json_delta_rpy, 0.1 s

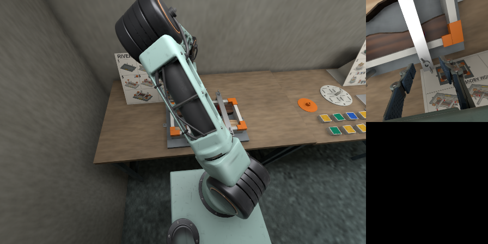R 549 67 963, 0 0 -100, 3 100 0, 60. Base. Head -5 58. Camera -11 129 1552, 53 -5 -85, -9 -100 0

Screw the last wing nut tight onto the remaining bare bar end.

{"arm": {"position": {"x": 0.5, "y": 0.2, "z": 12.2}, "rotation": {"roll": 0.0, "pitch": 0.0, "yaw": 4.0}}}
